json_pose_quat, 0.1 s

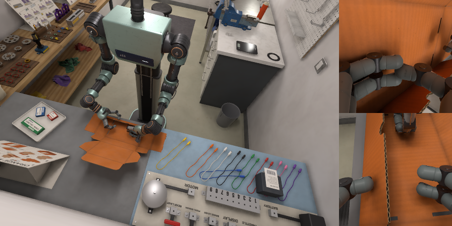R 369 -51 892, 7 79 -61, 100 -5 4, 49, tips 0 -34 129, 12 32 131, -12 32 131. L 398 49 866, 1 -70 -71, -1 -71 70, 0, tips 0 8 128, 12 0 128, -12 0 128. Base. Camera 863 344 1914, -56 -7 -83, -27 96 10
{"right": {"position": [0.369, -0.051, 0.892], "rotation": [0.289, -0.643, -0.626, -0.333], "gripper": 0.049, "thumb": [0.000, -0.034, 0.129], "index": [0.012, 0.032, 0.131], "middle": [-0.012, 0.032, 0.131]}, "left": {"position": [0.398, 0.049, 0.866], "rotation": [0.380, 0.925, -0.004, 0.005], "gripper": 0.000, "thumb": [0.000, 0.008, 0.128], "index": [0.012, 0.000, 0.128], "middle": [-0.012, 0.000, 0.128]}, "base": [0.000, 0.000, 0.000]}

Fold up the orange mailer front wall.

{"right": {"position": [0.345, -0.055, 0.912], "rotation": [0.262, -0.650, -0.628, -0.338], "gripper": 0.045, "thumb": [0.000, -0.030, 0.130]}, "left": {"position": [0.396, 0.049, 0.858], "rotation": [0.384, 0.923, -0.003, -0.001], "index": [0.012, -0.004, 0.130], "middle": [-0.012, -0.005, 0.130]}}
